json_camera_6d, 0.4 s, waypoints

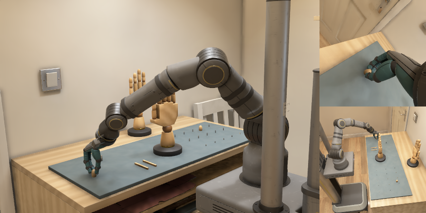R -210 202 1174, 3 98 22, -77 -12 63, 9, tips 13 27 105, 21 50 106, 6 49 106. Base. Camera 474, -3 -98 -21
{"arm": {"position": [-0.210, 0.202, 1.174], "rotation": [-0.643, 0.184, -0.743, -0.765, -0.118, 0.633], "gripper": 0.009, "thumb": [0.013, 0.027, 0.105], "index": [0.021, 0.050, 0.106], "middle": [0.006, 0.049, 0.106]}, "base": [0.000, 0.000, 0.000]}

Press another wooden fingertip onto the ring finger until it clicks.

{"arm": {"position": [-0.210, 0.189, 1.172], "rotation": [-0.650, 0.184, -0.738, -0.760, -0.120, 0.639], "gripper": 0.000, "thumb": [0.013, 0.034, 0.104], "index": [0.020, 0.047, 0.104], "middle": [0.005, 0.045, 0.104]}, "base": [0.000, 0.000, 0.000]}
